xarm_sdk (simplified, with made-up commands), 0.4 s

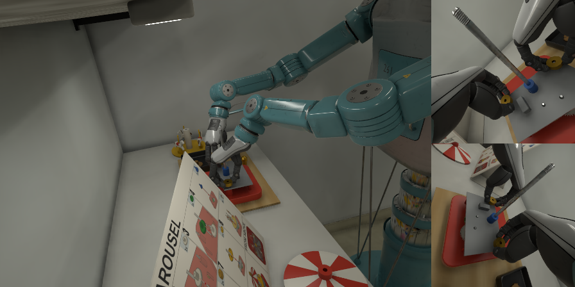R 597 -138 879, -1 -2 -100, 56 83 -2, 19, tips 14 31 124, 24 65 125, 6 65 125. L 585 -15 880, 0 0 -100, -99 -13 0, 18, tips 17 -30 124, 23 -63 125, 6 -64 125. Base. Camera 624 678 1338, -3 -90 -44, -99 9 -13
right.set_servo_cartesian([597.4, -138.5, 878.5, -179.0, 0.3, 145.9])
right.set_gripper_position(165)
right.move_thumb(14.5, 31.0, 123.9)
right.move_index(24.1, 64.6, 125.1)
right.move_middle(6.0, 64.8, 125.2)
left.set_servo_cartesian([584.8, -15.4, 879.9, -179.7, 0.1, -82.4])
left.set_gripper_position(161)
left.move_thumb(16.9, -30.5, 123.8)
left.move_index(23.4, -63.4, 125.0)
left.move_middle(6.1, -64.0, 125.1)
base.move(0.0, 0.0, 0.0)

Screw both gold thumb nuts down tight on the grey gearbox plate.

right.set_servo_cartesian([598.0, -137.5, 879.4, -179.8, 0.3, 104.4])
right.set_gripper_position(30)
right.move_thumb(16.6, 41.2, 121.8)
right.move_index(23.1, 58.4, 124.0)
right.move_middle(6.0, 58.6, 123.0)
left.set_servo_cartesian([584.7, -14.4, 879.4, -180.3, -0.2, -123.9])
left.set_gripper_position(22)
left.move_thumb(15.1, -40.8, 121.7)
left.move_index(23.2, -59.9, 123.9)
left.move_middle(6.3, -57.9, 123.1)
base.move(0.0, 0.1, 0.0)
